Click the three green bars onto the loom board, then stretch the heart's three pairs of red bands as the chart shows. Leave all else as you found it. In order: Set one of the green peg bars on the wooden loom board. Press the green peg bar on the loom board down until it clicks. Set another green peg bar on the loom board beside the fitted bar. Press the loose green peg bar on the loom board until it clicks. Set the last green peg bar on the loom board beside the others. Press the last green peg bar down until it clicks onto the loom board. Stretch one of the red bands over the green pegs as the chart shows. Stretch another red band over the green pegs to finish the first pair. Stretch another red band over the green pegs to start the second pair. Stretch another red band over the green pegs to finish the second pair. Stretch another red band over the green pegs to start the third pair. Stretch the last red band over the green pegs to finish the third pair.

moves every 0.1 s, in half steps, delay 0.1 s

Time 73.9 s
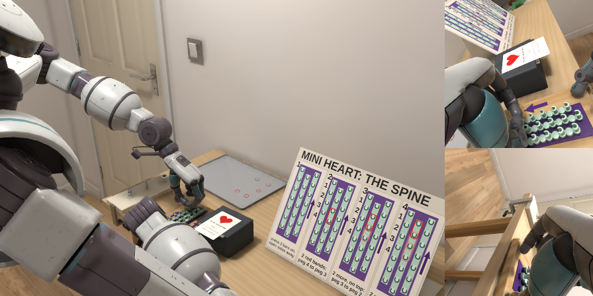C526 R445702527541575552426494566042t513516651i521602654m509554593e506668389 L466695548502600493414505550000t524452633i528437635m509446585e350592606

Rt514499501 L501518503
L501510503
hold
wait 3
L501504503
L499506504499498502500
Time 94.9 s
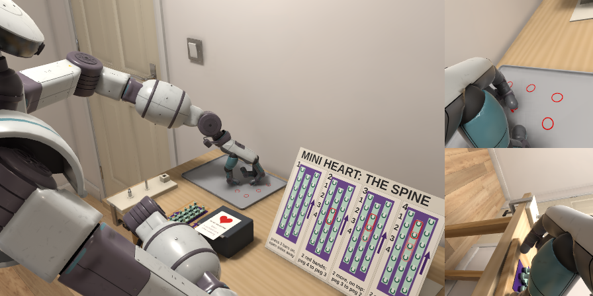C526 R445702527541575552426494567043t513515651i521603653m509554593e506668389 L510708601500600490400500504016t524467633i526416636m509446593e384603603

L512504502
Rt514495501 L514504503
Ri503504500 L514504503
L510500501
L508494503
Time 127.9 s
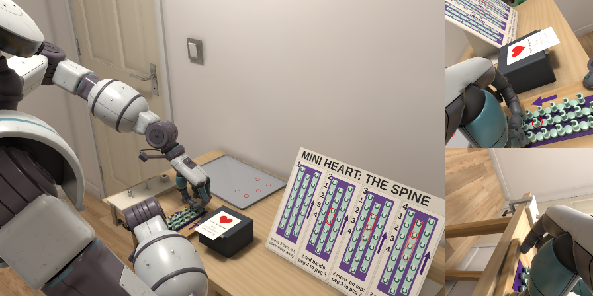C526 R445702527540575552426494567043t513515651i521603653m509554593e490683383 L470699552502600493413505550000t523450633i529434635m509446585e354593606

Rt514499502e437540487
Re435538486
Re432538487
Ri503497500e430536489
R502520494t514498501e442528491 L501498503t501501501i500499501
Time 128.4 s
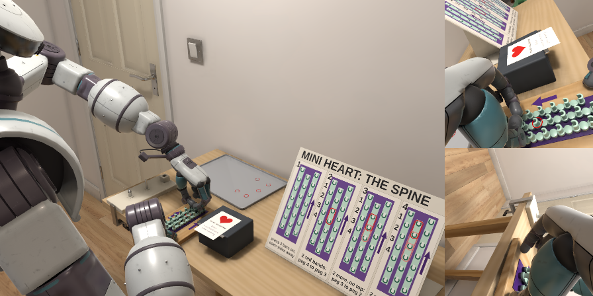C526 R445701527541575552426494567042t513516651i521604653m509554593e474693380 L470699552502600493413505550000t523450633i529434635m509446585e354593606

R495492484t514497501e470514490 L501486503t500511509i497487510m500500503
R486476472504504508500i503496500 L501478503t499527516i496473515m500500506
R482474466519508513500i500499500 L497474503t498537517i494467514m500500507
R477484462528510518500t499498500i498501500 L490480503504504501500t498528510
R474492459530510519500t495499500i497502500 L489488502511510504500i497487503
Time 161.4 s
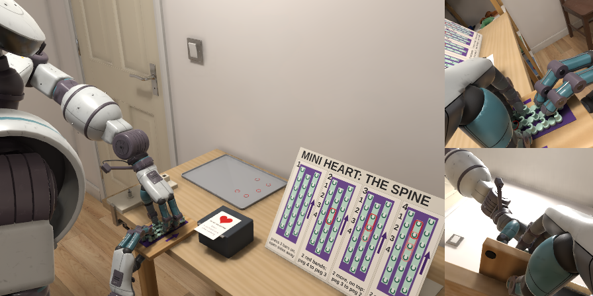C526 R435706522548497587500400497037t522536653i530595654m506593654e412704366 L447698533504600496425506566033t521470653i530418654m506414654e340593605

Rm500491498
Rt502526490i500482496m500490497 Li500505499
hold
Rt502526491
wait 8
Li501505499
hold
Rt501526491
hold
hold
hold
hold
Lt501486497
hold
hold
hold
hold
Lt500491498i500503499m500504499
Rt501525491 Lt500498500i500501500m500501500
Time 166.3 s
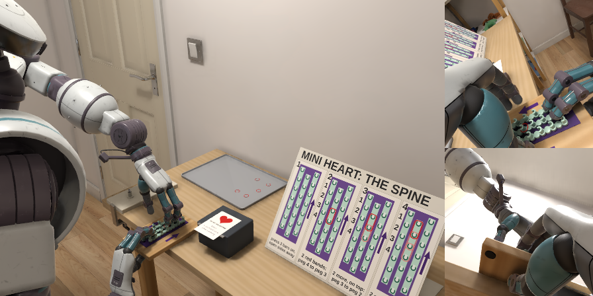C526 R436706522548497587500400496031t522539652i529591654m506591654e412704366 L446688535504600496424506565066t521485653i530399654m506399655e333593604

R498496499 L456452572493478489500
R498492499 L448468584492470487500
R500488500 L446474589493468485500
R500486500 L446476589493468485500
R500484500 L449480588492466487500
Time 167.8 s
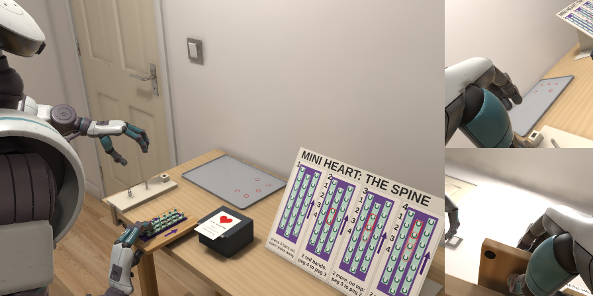C526 R435701522548497587500400497031t522539652i529591654m506591654e412704364 L416673600551586507415551489066t521485653i530399654m506399655e264606560

L488504536501484490500
L494502517502492494500
Rm500490497
hold
hold
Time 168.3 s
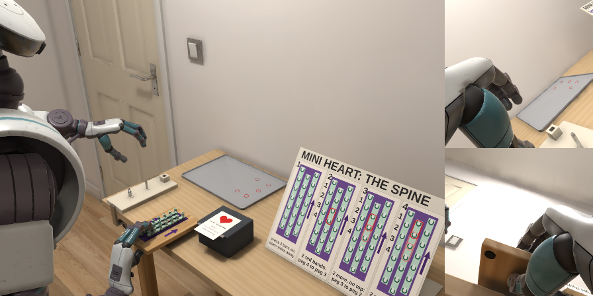C526 R435701522548497587500400497031t522539652i529591654m506591654e412704364 L414674607556582512420557482066t521485653i530399654m506399655e262616554

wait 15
Ri501484496
hold
hold
Ri501484497
hold
hold
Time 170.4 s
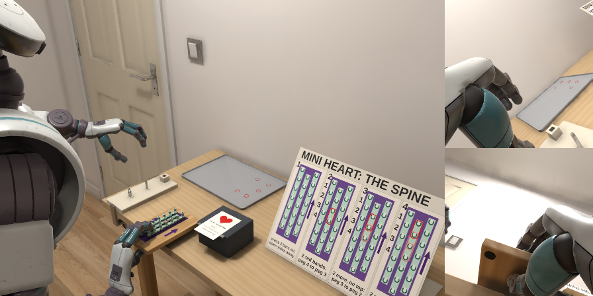C526 R435701522548497587500400497031t521539652i530591654m506591654e412704364 L414674607555582512420557482066t521485653i530399654m506399655e262615554

hold
hold
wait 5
R499490502495500490500
R501482504488500479500
R501476504484498473500
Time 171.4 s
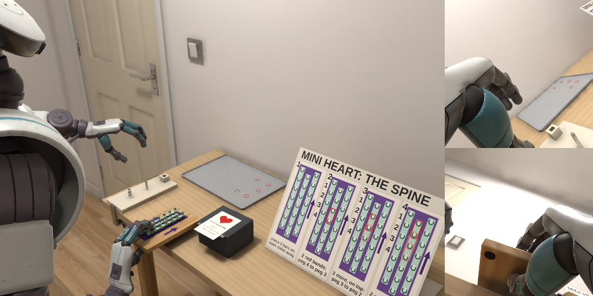C526 R435700522548498587495400500032t521539652i530591654m506591654e412704364 L414674607556582512420557482066t521485653i530399654m506399655e262615554

R501474504483498471500
R502472507481498468500
R503474510482498466500
R503478510484498467500
R504480512484498467500
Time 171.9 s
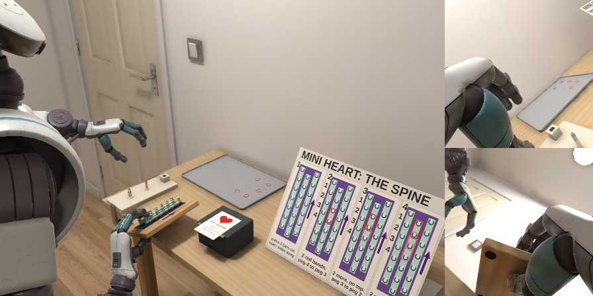C526 R436693524547500588467407517032t521539652i530591654m506591654e419702359 L414674607556582512420557482066t521485653i530399654m506399655e262615554

R506482513484496467500
R506482515485496465500
R505484516485496465500
R505484516484498467500t502525491
R507486517484498467500
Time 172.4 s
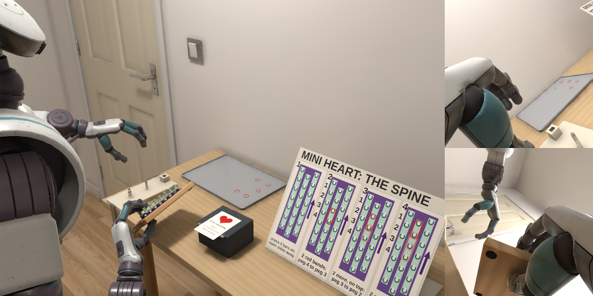C526 R437689528545500589440426530032t522539652i530591654m506591654e431701358 L414674607555582513420557482066t521485653i530399654m506399655e262615554

R507486517484496467500
R508488520484496467500
R509488522484496467500
R509490522486496468500t501525492
R509490522486496466500
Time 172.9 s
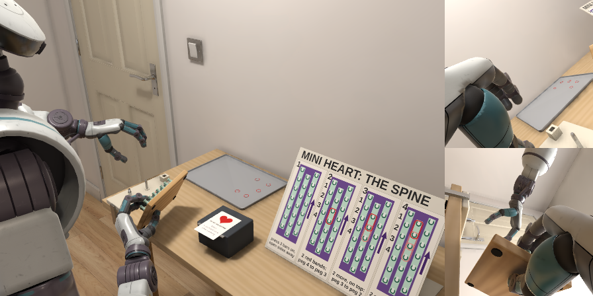C526 R439686534544500590420454539031t522539652i531590654m506591654e446699361 L414674607555582513420557482066t521485653i530399654m506399655e262615554

R509492522485498465500
R511492525486498468500
R508492526486496468500
R509494524485496469500
R511496518488498475500m500489497
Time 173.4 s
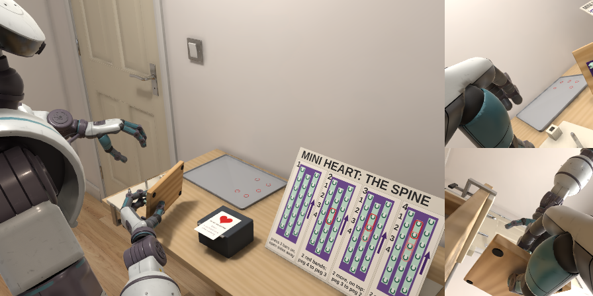C526 R441685541542500591410487541031t523539653i531590654m506591654e467694369 L414674607555582513420557482066t521485653i530399654m506399655e262615554

R506496513492498480500
R502496507495498490500
hold
hold
hold
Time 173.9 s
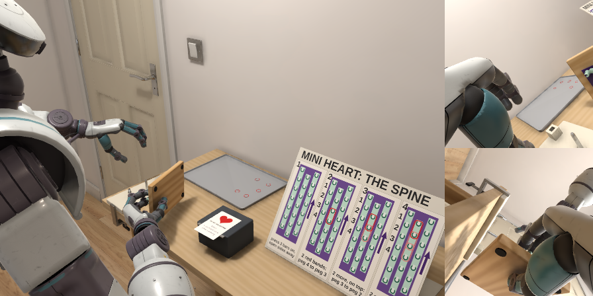C526 R442684543541501591409500541031t523539653i531590654m506591654e478689375 L414674607555582513420557482066t521485653i530399654m506399655e262615554

hold
hold
hold
R500498500
hold
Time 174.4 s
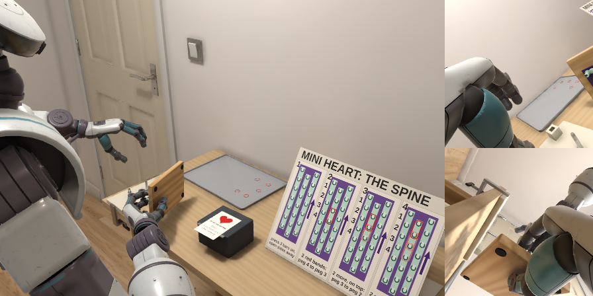C526 R442684543541501591409500541031t523539653i531590654m506591654e478689375 L414674607555582512420557482066t521485653i530399654m506399655e262615554

hold
hold
hold
hold
hold
hold
hold
hold
hold
Rm500489496
hold
Rt501524491
hold
hold
hold
hold
hold
hold
hold
hold
Ri499485497
hold
hold
hold
hold
hold
hold
hold
Rt500524492
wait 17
Rm500488496
hold
hold
hold
hold
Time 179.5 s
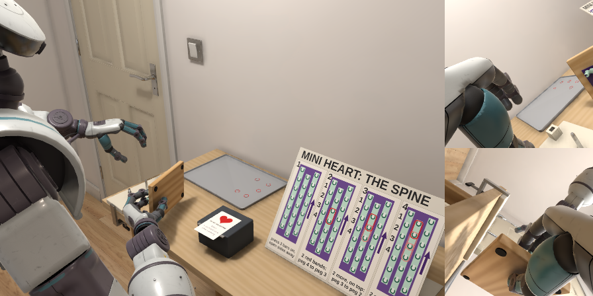C526 R442684543541501591409500541031t522539653i530590654m506591654e478689375 L414674607555582512420557482066t521485653i530399654m506399655e262615554

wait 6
R501490509498500489500e516494516
R504482518493498478500e539484535
R507474528490498473500e558470552
R507474530490498469500e567462563
R509474530488498468500
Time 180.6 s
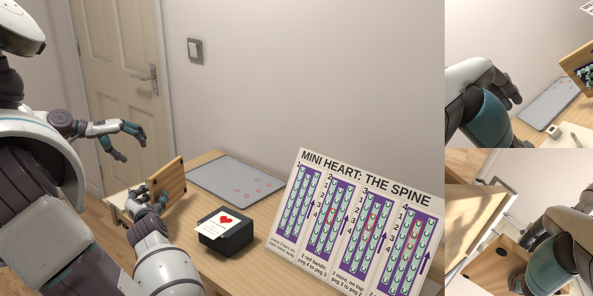C526 R443680547540500592410517539031t522539653i530590654m506591654e486686382 L414674607555582513420557482066t521485653i530399654m506399655e262615554

R511480529486498468500t500524492
R514478532488500468500
R518482540488500468500
R531488557488498473500
R547492578491498478500
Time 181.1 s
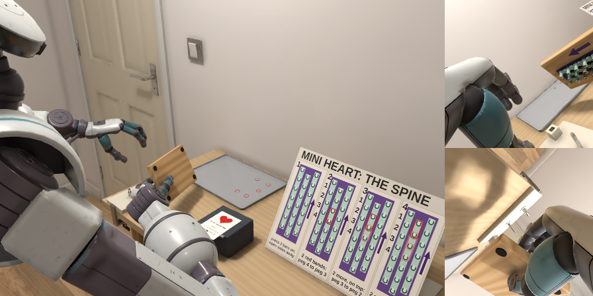C526 R447676557539499592419548534031t522539653i530590654m506591654e502673401 L414674607555582513420557482066t521485653i530399654m506399655e262615554

R555500587490498480500
R557504585490498480500
R558506583493500478500
R557508581493500478500
R552512575491498478500
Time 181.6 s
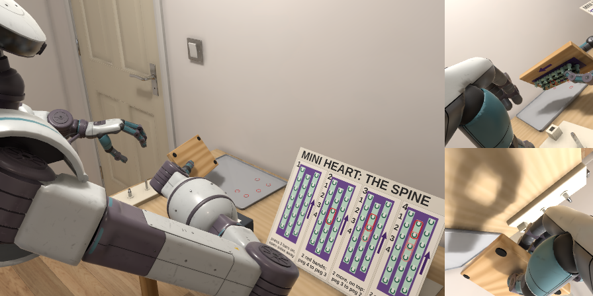C526 R463677580538499593431566529031t522539653i530590654m506591654e513657424 L414674607555582513420557482066t521485653i530399654m506399655e262615554

R546516564489498477500
R528514541488500473500
R512508519488500468500
R506506508488500468500
R506506508488502468500
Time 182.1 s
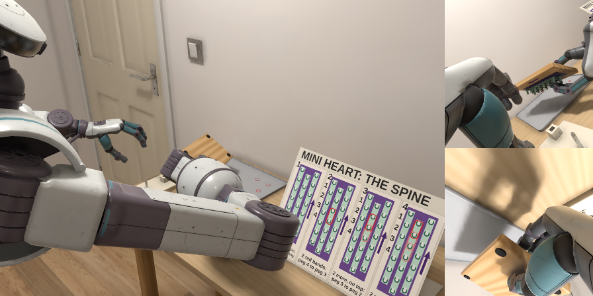C526 R472681593536500593450585520031t522539653i530590654m506591654e516642440 L414674607555582512420557482066t521485653i530399654m506399655e262615554

R506510508486502468500
R504510508486500468500
R504510508488500468500
R504510508488502466500
R504512508488502466500
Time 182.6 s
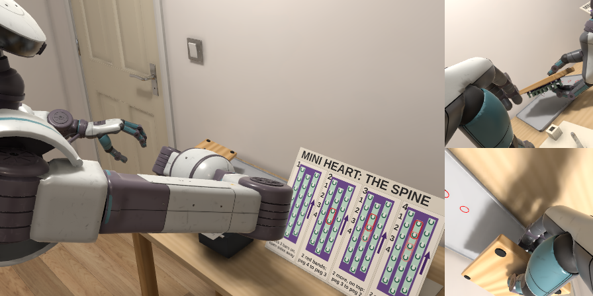C526 R473684595536500593479597508031t522539653i530590654m506591654e515633451 L414674607555582513420557482066t521485653i530399654m506399655e262615554

R504510508490500469500
R504510506489500475500
R501506504491502482500
R501502503497502490500
hold
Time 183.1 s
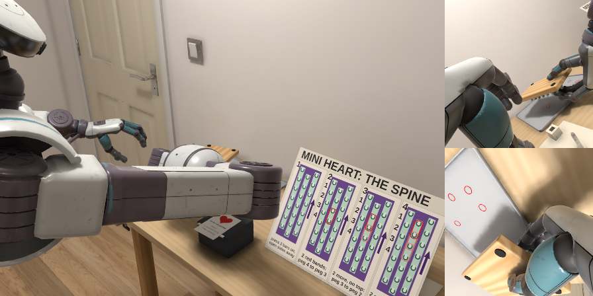C526 R474687597536501593502600498031t522539653i530590654m506591654e512628461 L414674607555582513420557482066t521485653i530399654m506399655e262615554

hold
hold
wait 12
Ri499485497
hold
hold
